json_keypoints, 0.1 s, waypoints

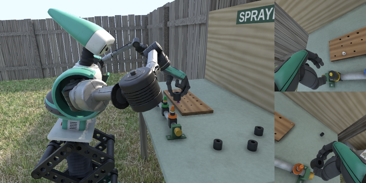R 473 -111 209, 1 -1 -100, 99 -13 1, 28, tips 15 24 125, 23 67 125, 6 67 126, -10 42 56, -22 42 51. L 459 476 213, 0 -1 -100, -92 -38 0, 30, tips 15 -24 124, 24 -69 126, 6 -69 126, -10 -40 66, -22 -39 60. Base. Camera 217 -890 485, 9 95 -31, 99 -11 -5
{"right": {"points": [471.9, -109.7, 328.9, 449.6, -107.6, 208.6, 497.1, -113.6, 209.2], "thumb": [15.5, 24.2, 124.5], "index": [23.2, 67.3, 125.1], "middle": [5.6, 66.8, 125.5], "ring": [-10.4, 42.1, 56.4], "little": [-22.0, 41.7, 51.3]}, "left": {"points": [459.2, 476.8, 333.1, 435.9, 466.6, 213.2, 481.9, 485.8, 213.0], "thumb": [14.7, -24.4, 124.2], "index": [23.9, -69.3, 125.7], "middle": [6.5, -69.2, 125.7], "ring": [-9.6, -40.1, 66.0], "little": [-21.5, -39.2, 59.5]}, "base": [0.0, 0.0, 0.000]}

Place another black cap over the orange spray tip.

{"right": {"points": [460.2, -84.1, 302.1, 444.5, -82.6, 182.0, 477.5, -86.6, 182.2], "thumb": [15.9, 33.5, 122.7], "index": [22.7, 63.4, 124.2], "middle": [5.5, 61.3, 123.8], "ring": [-10.6, 42.3, 56.2], "little": [-21.4, 41.0, 51.5]}, "left": {"points": [459.2, 476.5, 333.4, 436.6, 466.3, 213.5, 481.6, 485.5, 213.4], "thumb": [14.9, -24.7, 124.2], "index": [23.8, -69.4, 125.7], "middle": [6.5, -69.3, 125.6], "ring": [-9.6, -40.5, 65.2], "little": [-21.4, -39.3, 59.6]}, "base": [-0.4, -0.5, 0.000]}
